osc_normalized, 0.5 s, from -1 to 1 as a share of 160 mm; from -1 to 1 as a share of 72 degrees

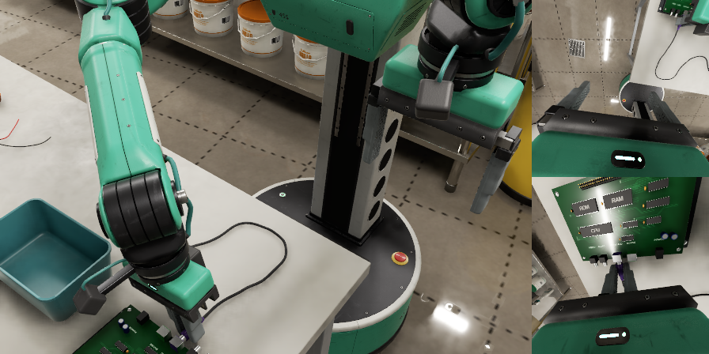R 671 176 35, -4 19 -98, 0 -98 -19, 12. L 493 365 287, 0 0 -100, 0 -100 0, 110. Camera 912 478 642, -59 -45 -67, -61 79 1

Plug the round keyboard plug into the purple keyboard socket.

[0.059, 0.001, -0.004, 0.000, 0.000, 0.000, 1.00, -0.002, -0.001, 0.001, 0.000, 0.000, 0.000, -1.00]
